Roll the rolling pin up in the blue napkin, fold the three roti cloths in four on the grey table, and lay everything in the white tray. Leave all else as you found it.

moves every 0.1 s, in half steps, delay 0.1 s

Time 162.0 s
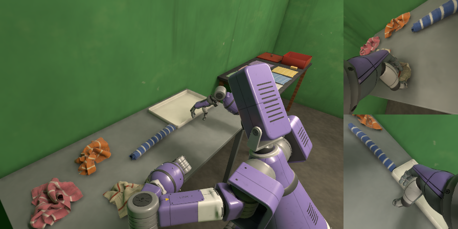C534 R553690525500600500407500536054t515512624i521581625m504581625r488581622e638673494 L493714407499600500597501476034t515477624i521429624m504426625r488430622e488647335

Lr500502500
Lm500501500r500502500
Lt500501500i500501500m500502500r500503500
Lr500502500
Lm500501500r500499500
Lr500496500
L502508500t500493499i500504499m500502499r500500499
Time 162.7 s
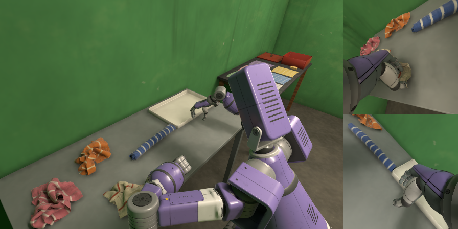C534 R553690525500600500407500536054t515512624i521581625m504581625r488581622e638673494 L493714408499600500597501476033t515478624i521430625m504430625r488435622e488647335

Lt501487498i500508499m500504499
L500506498t501483497i500509498m500505499
Lt501486497i500508498m500504499r500502500
Lm500504499r500504500
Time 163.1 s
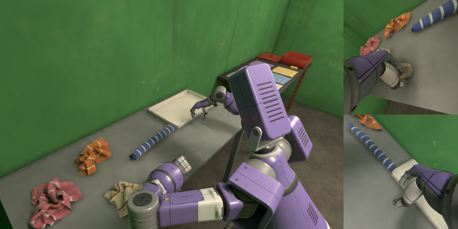C534 R553690525500600500407500536054t515512624i521581625m504581625r488581622e639673494 L493715408499600500597501476017t516467622i521436624m504433624r488434621e488647335

L502504500t500500501i500502500m500502500r500504500
L502506500t500505502i500499501m500501501
Lt499507502r500503500
Li500498502
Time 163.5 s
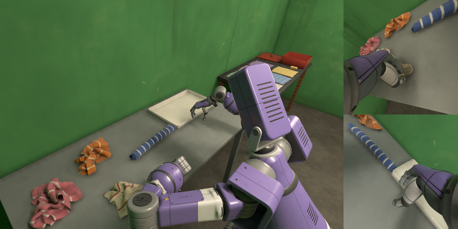C534 R553690525500600500407500536054t515512624i521581625m504581625r488581622e638673494 L493715408499600500597501476008t516462622i521440623m504437623r488438621e488647335

hold
Lt500505501i500496501m500499501r500499501
Lt500505502i500495501m500499501r500495500
Lt500505502
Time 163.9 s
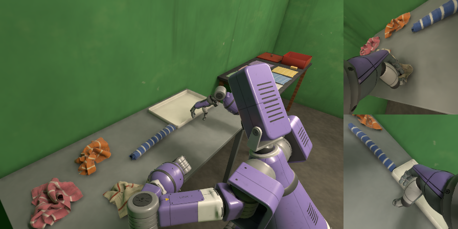C534 R553690525500600500407500536054t515512624i521581625m504581625r488581622e638673494 L493715408499600500597501476013t515466622i521440624m504437624r488440621e488647335

L502506498t500503502i501498501m500501501r500499500
Lt500499500m500500501r500504500
Lt501493498i500504499m500502499
L500506500t501486496i499508498m500504499r500504500
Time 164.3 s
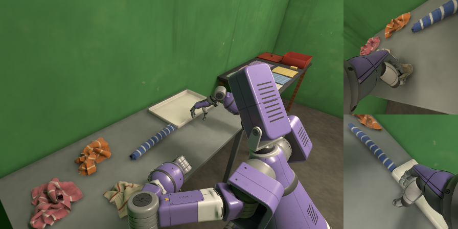C534 R553690525500600500407500536054t515512624i521581625m504581625r488581622e638673494 L493714408499600500597501476014t515466623i521438625m504437625r488438622e488647335

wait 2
L502506498i500505499m500502500r500502500
Lt501494498m500502500r500502500
Lt501495499r500502500
Lt501496499i500504499r500502500
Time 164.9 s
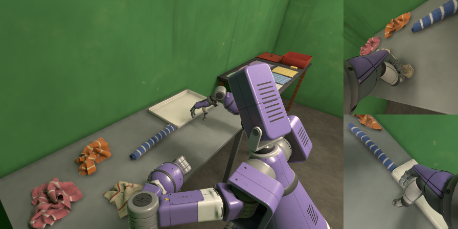C534 R553690525500600500407500536054t515512624i521581625m504581625r488581622e638673494 L493715408499600500597501476000t516457621i521443624m504442624r488443622e488647335

Lt501494498i500506499m500502500r500502500
Lt501492497i500507498m500503499
hold
Lt501491497i500507498r500501500
L502506500
Lm500501500r500501500
Li499508497m500502500r500501500
hold
Lt501490496r500501500
hold
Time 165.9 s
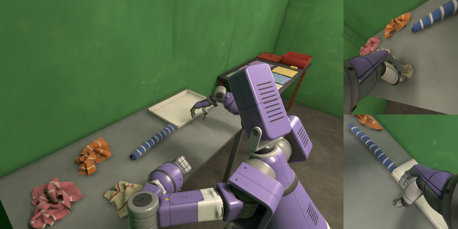C534 R553690525500600500407500536054t515512624i521581625m504581625r488581622e638673494 L493715408499600500597501476000t516457622i521443624m504446624r488447622e488647335

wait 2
L502504498
L502500498
L500494500
L498484502
R500498498 L498476504
L498470504
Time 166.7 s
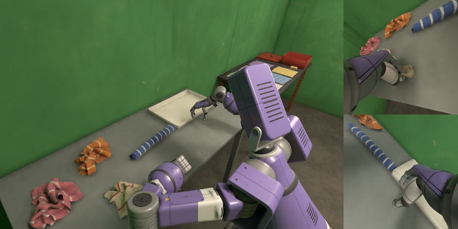C534 R553690525500600500407500536054t515512624i521581625m504581625r488581622e638673494 L493713408499600500597501476000t516457622i521443625m504446624r488447622e488647335

R502496498 L496466506
R502496498 L496466506
R502496496 L496462508
R500496496 L496460510
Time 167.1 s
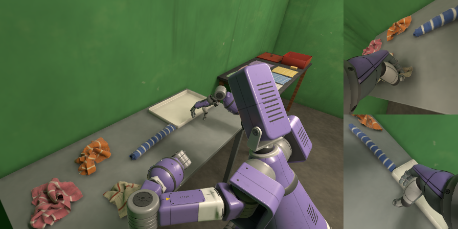C534 R553689524500600500407500536054t515512624i521581625m504581625r488581622e639673494 L493707409499600500597501476000t516457622i521443625m504446624r488447622e488644334

R502494494500496502500 L496456512502502504500e500472504
R502494492502492504500 L497452514502504508500
R504492488502488508500 L499444520504508512500
R505490486502484510500 L501442524505510516500
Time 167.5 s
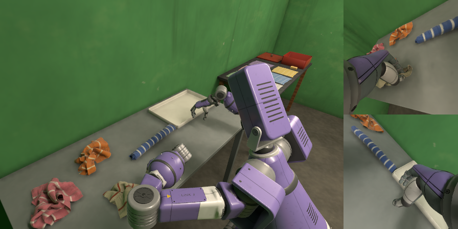C534 R553688523499600500406499533054t515512624i521581625m504581625r488581622e640672494 L492698411497600501597504475000t516457622i521443625m504446624r488447622e488639335

R505488484502480512500 L501438528509512520500
R505488482501476514500 L503436532509514522500
R505486480503476514500 L505434534511516524500
R505486480503474516500 L505432536511518526500e503466516
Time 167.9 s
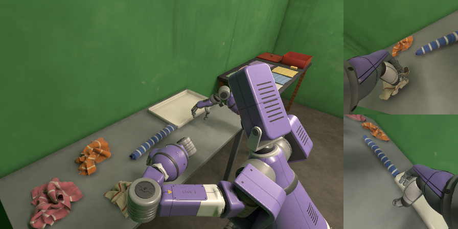C534 R554686520491600501402491520054t515512624i521581625m504581625r488581622e644673493 L491685417484598507593518468000t516457622i521443625m504446624r488447622e488635338

R505488478501474516500 L505432534511518526500e504468512
R505488480501476514500 L507432534511518524500e505472514
R505488482501478514500 L507436532511516522500
R503488484500478512500 L507438532511516522500
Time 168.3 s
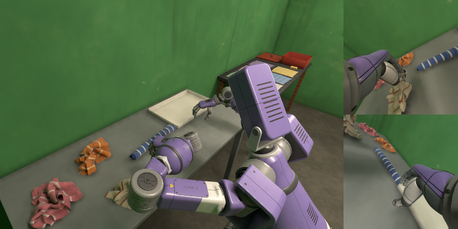C534 R555683516480598500402480502054t515512624i521581625m504581625r488581622e648674491 L492671424468593517583537458000t516457622i521443625m504446624r488447622e488629341

R503490484500482512500 L509440530509516520500
R501488484500482512500 L509440530509516518500
R503488484500484510500 L509442528511516516500e506480500
R501490486498484510500 L511442530513518517500e504480494
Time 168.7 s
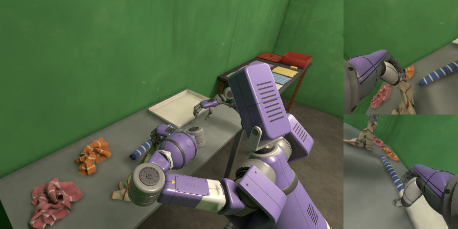C534 R555680512471596497405471489054t515512624i521581625m504581625r488581622e650675490 L493658431457586527572551453000t516457622i521443625m504446624r488447622e489625343

R501490486498486510500 L511444530513520515500e506486494
R501490486498486510500 L511442530513520515500e504490494
R501490486498486510500 L513442531515520515500e502492492
R501490486498486510500 L515442531515520515500
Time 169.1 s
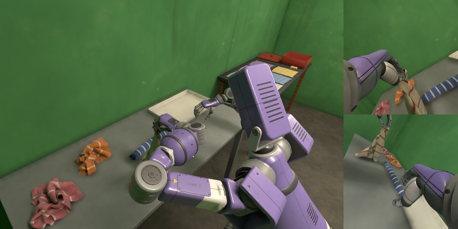C534 R555678509465593492409464479054t515512624i521581625m504581625r488581622e650677490 L495646438452578541559563449000t516457622i521443625m504446624r488447622e490622342

R501492486498486510500 L515446533516522513500
R500490488498486510500 L513446533518522513500
R499492486496486510500 L513446531518522513500
R499492486496486510500 L517446533518522513500e500496494
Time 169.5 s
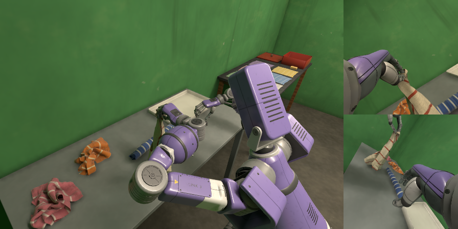C534 R555676506459590487414457471054t515512624i521581625m504581625r488581622e649679489 L498634445452568556545573449000t516457622i521443625m504446624r488447622e490621341

R498492488496486508500 L517446533518524511500
R500490488496488508500 L519446533518524511500
R498490488496490508500 L515450531518522509500
R498494490496490506500 L515458527516520509500
